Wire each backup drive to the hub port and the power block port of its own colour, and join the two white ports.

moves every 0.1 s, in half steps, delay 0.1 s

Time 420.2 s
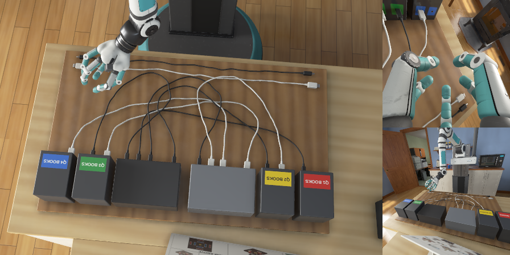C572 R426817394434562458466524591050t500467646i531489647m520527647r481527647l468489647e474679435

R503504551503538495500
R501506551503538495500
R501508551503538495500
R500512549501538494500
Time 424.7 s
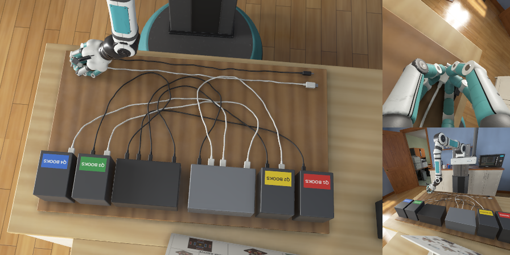C572 R406844419428569505529523593017t500483645i514496644m509512644r495517645l485489645e462701432

R510456498500498502500t500506497i492503495m495493496r503488494l510509494
R520438496500496502500
R535424492500488502500
R547416490500478502500i497501499
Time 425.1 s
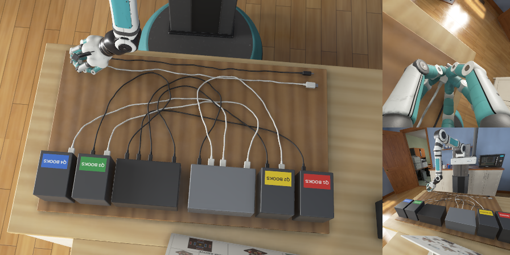C572 R408836419428569504528523593012t500487643i510497641m506509642r495517644l486490645e464693433

R558414485500470502500t500495502i506498503m504505502r495496500l498505500
R564418484498464502500
R574428482498462502500t500496502
R582440480498462502500t500502499i498501499m499498499r500491497l505507496
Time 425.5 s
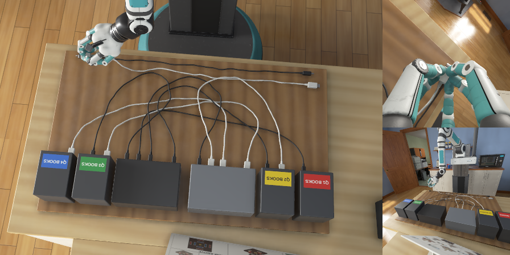C572 R420817415427568489507524597017t500484644i513495643m508512643r493518645l483489646e474675438

R589452475498462502500t500506497i492503496m495493496r504488494l511509494
R592462472498462502500
R596472471498462502500
R598480471498460502500t500498501i501500501m501501501r498493498l502507498
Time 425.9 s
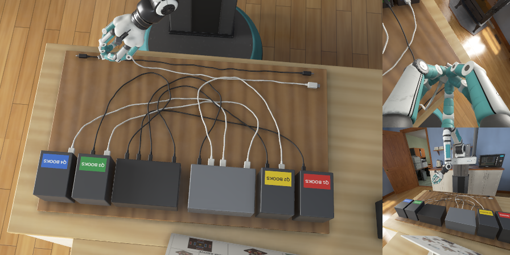C572 R439806409432566468479524595012t500487643i510496642m506509642r495517644l486490644e486664441

R600486470498460502500t500495503i506498503m504505503r495496500l498505500
R600492470498462502500
R600496468496462501500t500499501i502500501m501501501r497494499l502506499
R600500468496460501500t500504498i495502497m496495497r502489495l508508495
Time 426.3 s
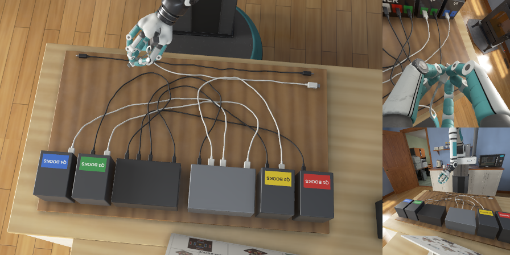C572 R461802402443564449453524585018t500483645i514495644m509512644r493518645l483490646e498661441

R600502468496460501500t500506497i492503496m495493496r503488494l510508494
R599506466498462500500
R597508465498462500500
R596510461496460501500t500498501i501500501m501501501r498493498l503507498
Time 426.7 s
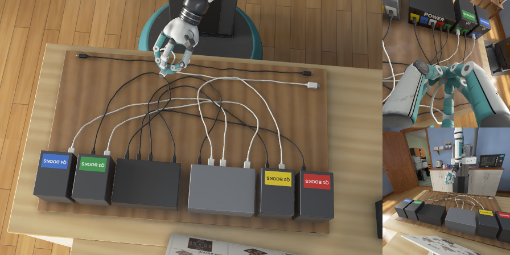C572 R483802395459563434431525567011t500487643i510496642m506509642r495517644l486489644e509661440

R593514458496460499500t500495502i506498503m504505503r495497500l498506500
R590516454498462498500
R590522450498462498500t500499500i502500500m501501500r498494498l502506498
R586528445498466498500t500504498i495502497m497495497r502489496l509507495
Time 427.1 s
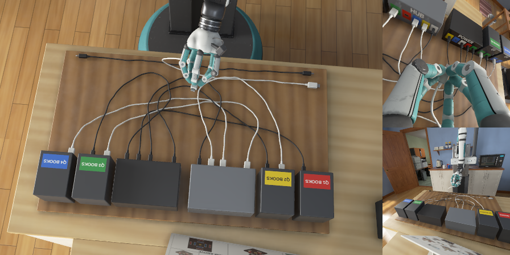C572 R504804385479561424414526544018t500483645i514495644m509512644r493518645l483490645e517665437

R578536436498476498500t500506497i492503495m495493495r503487494l511508494
R569544430498486500500m496495497
R554554425t500502499i496502498m498497498
R540560420t500498501i501500501m501501501r498493498l503507498
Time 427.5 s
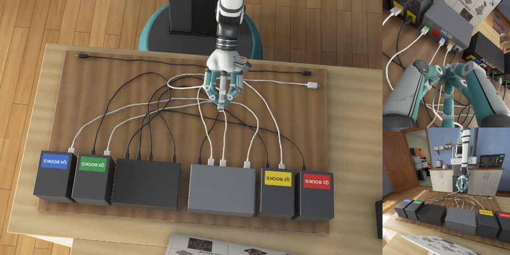C572 R522811372493560420408527528011t500487643i510496641m506509641r495517644l486489644e524673432

R532564420t500495502i506499503m504505503r495497500l498506500
R527562425t500495502
R520556432t500499501i502500501m501501501r498494499l502506499
R512550440t500504498i495502497m497495497r502489495l508507495
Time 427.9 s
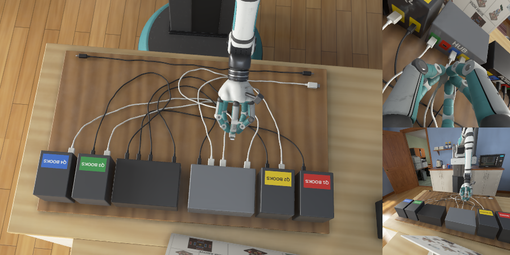C572 R530825354494560420407526527018t500483644i514496644m509512644r493518645l483490645e529688425

R504542452t500506497i492502496m495493496r504487494l511508494
R498532464
R497522474t500502499m498497498
R497516484t500498501i501500501m501501501r498493498l503507498
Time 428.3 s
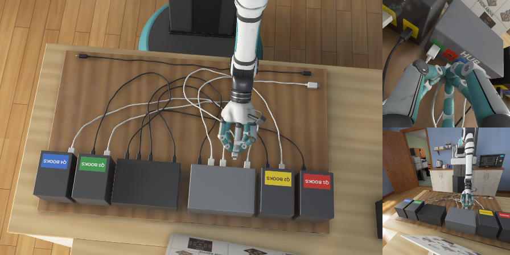C572 R532834343494560420408527527011t500487643i510496642m506509642r495517644l486489644e529699421

R499508494t500495503i506499503m504505503r495497501l498506500
Rt500498501i502500501m502502501r497494499l502507498
Rt500503499i496502498m498497498r501489496l507508496
Rt500506497i492502496m495494496r503487494l510508494
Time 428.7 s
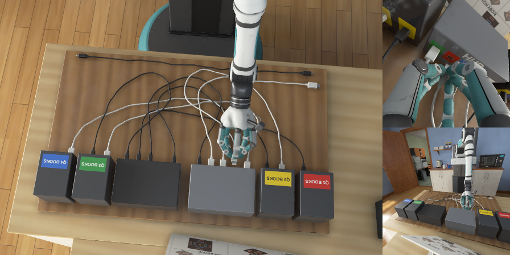C572 R532836341494560420408527527017t500484645i513496644m508512644r494518645l483490645e529701420

hold
Rm497496498r502487495l509509495
R498500500t500503499i496502498m498496498
hold
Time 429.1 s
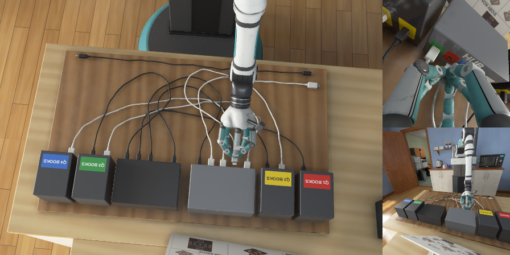C572 R532836341494560420408527527011t500487643i509496642m506509642r495517645l486489644e529701420

hold
R498500502i495502497r502487494l509510494
Rt500504498m497496497
hold
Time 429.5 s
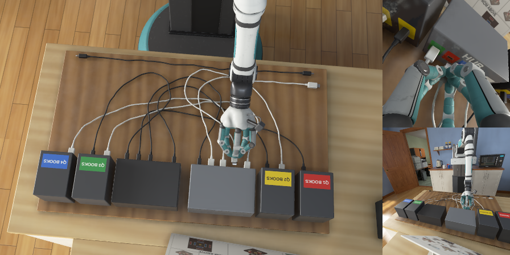C572 R532836341494560420408527527011t500488643i509497642m506509642r496517645l486489645e529701420

hold
R501502496500502502500
R503504487501504504500
R503504485
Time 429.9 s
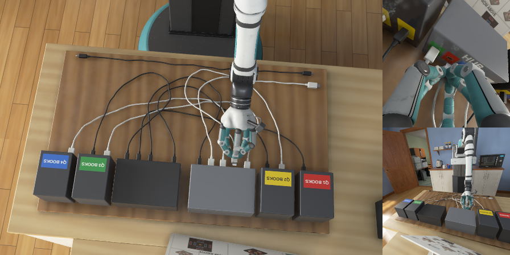C572 R532836340492560420408526528010t500488643i509497642m506509642r496517645l486489645e529702420

R499504488t500503499m497496498
R498502490
R498500492t500494504i508498505m505506505r496499502l497503502
R499500494498500500500t500494503i508498504r495499502
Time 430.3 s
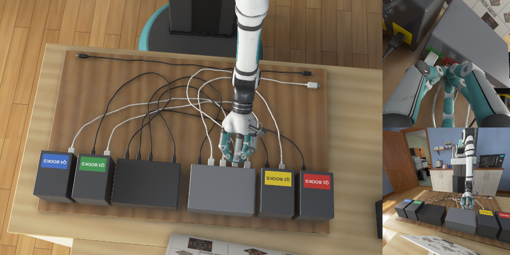C572 R532836337491560421408525529010t500488644i509497642m506509643r496517645l486489645e529703420

R497498497496500501500r494498501l497504502
R497498497494500501500r495496500l499506500
R500496498492500500500r495494499l500507500
R500496498492500500500r495493499l502508499
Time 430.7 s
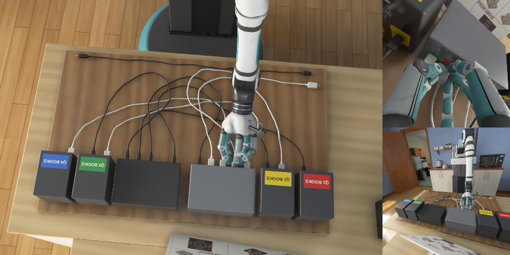C572 R532836336491558419407525528022t500482646i517495646m510514647r490519648l481490648e529704420

R499496496492500500500r496491498l503508498
Rl505509497
Rr499489497l506509496
Rl507510495
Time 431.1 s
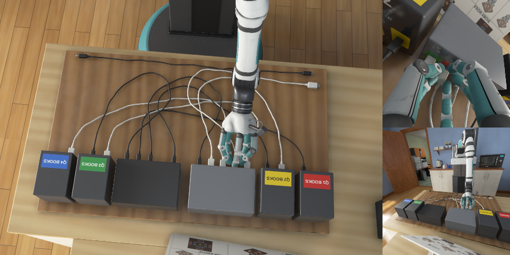C572 R532835336491555417407526527023t500482646i517495646m510514647r487519649l478491649e530705419

Rr500488496l508510495
Rr500487495l508511495
Rr501486495l509511495
R498498498r501485494l510512494
